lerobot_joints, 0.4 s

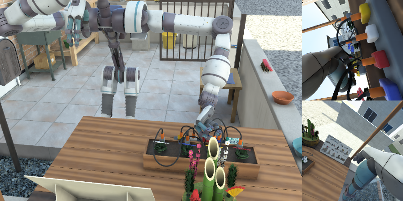R joints 120 21 -63 112 70 -114 81, 596 68 567, 1 0 -100, 100 0 1, 119, tips 21 -14 152, 30 130 154, 6 130 155. L joints 57 90 -78 101 -72 -37 87, 650 679 138, 76 60 -27, -65 74 -19, 0, tips 22 -42 134, 28 -69 137, 9 -56 79. Torso joints 499. Camera 1709 598 926, -85 -17 -50, -19 98 -2
{"right_j1.pos": 119.6, "right_j2.pos": 20.7, "right_j3.pos": -62.9, "right_j4.pos": 112.1, "right_j5.pos": 69.9, "right_j6.pos": -113.6, "right_j7.pos": 80.7, "right_grip.pos": 100, "right_thumb_x.pos": 21.3, "right_thumb_y.pos": -13.6, "right_thumb_z.pos": 151.9, "right_index_x.pos": 30.0, "right_index_y.pos": 129.6, "right_index_z.pos": 153.6, "right_middle_x.pos": 5.7, "right_middle_y.pos": 130.3, "right_middle_z.pos": 154.5, "left_j1.pos": 57.3, "left_j2.pos": 90.3, "left_j3.pos": -77.8, "left_j4.pos": 101.5, "left_j5.pos": -71.6, "left_j6.pos": -37.1, "left_j7.pos": 87.5, "left_grip.pos": 0, "left_thumb_x.pos": 22.3, "left_thumb_y.pos": -42.2, "left_thumb_z.pos": 133.7, "left_index_x.pos": 27.7, "left_index_y.pos": -68.5, "left_index_z.pos": 136.6, "left_middle_x.pos": 9.0, "left_middle_y.pos": -55.6, "left_middle_z.pos": 79.5, "t1.pos": 499.0}

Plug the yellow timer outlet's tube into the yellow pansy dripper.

{"right_j1.pos": 119.7, "right_j2.pos": 20.4, "right_j3.pos": -63.1, "right_j4.pos": 111.6, "right_j5.pos": 69.8, "right_j6.pos": -113.6, "right_j7.pos": 80.5, "right_grip.pos": 100, "right_thumb_x.pos": 21.2, "right_thumb_y.pos": -13.5, "right_thumb_z.pos": 151.9, "right_index_x.pos": 30.0, "right_index_y.pos": 129.5, "right_index_z.pos": 153.6, "right_middle_x.pos": 5.7, "right_middle_y.pos": 130.2, "right_middle_z.pos": 154.5, "left_j1.pos": 56.0, "left_j2.pos": 88.1, "left_j3.pos": -78.7, "left_j4.pos": 98.4, "left_j5.pos": -76.9, "left_j6.pos": -41.6, "left_j7.pos": 95.5, "left_grip.pos": 0, "left_thumb_x.pos": 28.3, "left_thumb_y.pos": -72.4, "left_thumb_z.pos": 114.6, "left_index_x.pos": 33.7, "left_index_y.pos": -39.4, "left_index_z.pos": 114.4, "left_middle_x.pos": 9.0, "left_middle_y.pos": -55.4, "left_middle_z.pos": 78.7, "t1.pos": 498.3}
